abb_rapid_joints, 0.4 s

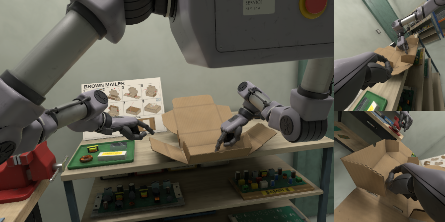R joints 7 -3 96 39 -99 -80, 420 -130 856, 0 8 -100, 3 100 8, 0, tips 32 78 94, 26 110 122, 5 40 64, -11 37 59, -27 36 54. L joints -32 46 132 74 -38 -42, 334 236 962, 22 -32 -92, -55 74 -39, 0, tips 33 -78 95, 27 -111 121, 5 -40 64, -11 -37 59, -27 -36 54. Torso joints 556. Base. Camera -448 237 1268, 96 -13 -25, -16 -98 -8
T_ROB_R: MoveAbsJ [7.4,-3.1,95.7,38.8,-99.2,-79.9], vmax, fine, tool0;
T_ROB_R: g_MoveTo 0.0;
T_ROB_R: Set_thumb [32.2,77.7,94.1];
T_ROB_R: Set_index [26.4,109.6,121.9];
T_ROB_R: Set_middle [5.0,40.0,63.8];
T_ROB_R: Set_ring [-11.2,37.4,58.7];
T_ROB_R: Set_little [-26.9,36.4,54.2];
T_ROB_L: MoveAbsJ [-31.9,46.5,132.1,73.8,-38.3,-42.2], vmax, fine, tool0;
T_ROB_L: g_MoveTo 0.0;
T_ROB_L: Set_thumb [32.7,-77.8,94.7];
T_ROB_L: Set_index [26.5,-111.1,121.5];
T_ROB_L: Set_middle [5.0,-40.1,63.9];
T_ROB_L: Set_ring [-11.2,-37.3,59.0];
T_ROB_L: Set_little [-26.8,-35.7,54.0];
Set_torso [556.3];
Set_base [0.0,0.0,0.0];

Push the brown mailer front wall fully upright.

T_ROB_R: MoveAbsJ [6.7,-4.9,95.1,33.5,-98.4,-81.1], vmax, fine, tool0;
T_ROB_R: Set_thumb [32.9,78.5,94.7];
T_ROB_R: Set_index [24.5,89.3,126.6];
T_ROB_R: Set_middle [5.0,40.1,63.8];
T_ROB_R: Set_ring [-11.2,37.4,59.2];
T_ROB_R: Set_little [-26.6,36.3,54.9];
T_ROB_L: MoveAbsJ [-0.4,33.8,117.4,82.2,-83.7,-46.0], vmax, fine, tool0;
T_ROB_L: Set_thumb [32.6,-77.7,95.1];
T_ROB_L: Set_index [26.6,-109.9,120.9];
T_ROB_L: Set_middle [5.0,-40.1,64.2];
T_ROB_L: Set_ring [-11.0,-36.6,59.6];
T_ROB_L: Set_little [-26.5,-35.9,54.5];
Set_torso [555.5];
